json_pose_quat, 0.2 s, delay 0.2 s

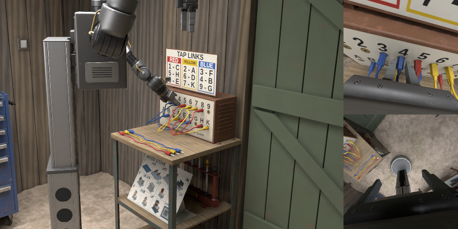R 380 -76 1444, 0 0 -100, 0 -100 0, 110. L 496 608 983, 67 37 -64, 48 -88 0, 24. Base. Camera 2 -1576 1510, 20 94 -26, 98 -21 2
{"right": {"position": [0.380, -0.076, 1.444], "rotation": [0.000, 1.000, 0.000, -0.001], "gripper": 0.110}, "left": {"position": [0.496, 0.608, 0.983], "rotation": [0.105, -0.879, -0.223, -0.408], "gripper": 0.024}, "base": [0.000, 0.000, 0.000]}

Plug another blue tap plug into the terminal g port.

{"right": {"position": [0.379, -0.077, 1.444], "rotation": [0.000, 1.000, 0.000, 0.000]}, "left": {"position": [0.479, 0.599, 0.997], "rotation": [0.105, -0.878, -0.222, -0.411], "gripper": 0.032}}
